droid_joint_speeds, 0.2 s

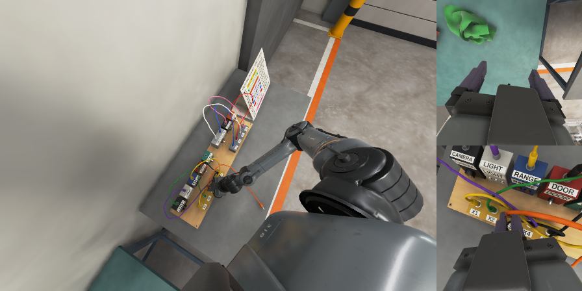R joints 21 42 -92 103 8 -36 44, 291 -63 94, 40 42 -82, 72 -69 0, 13. L joints -2 3 67 102 13 -104 -79, 166 627 222, 0 0 -100, 0 -100 0, 94. Torso joints 728. Base. Head -45 68. Camera 200 -40 976, 26 -26 -93, -71 -71 0

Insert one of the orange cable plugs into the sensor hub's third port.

[0.00, 0.00, 0.00, 0.00, 0.00, 0.00, 0.00, 1.00, 0.00, 0.00, 0.00, 0.00, 0.00, 0.00, 0.00, 0.00, 0.000, 0.000, 0.000, 0.00, 0.00, 0.00]
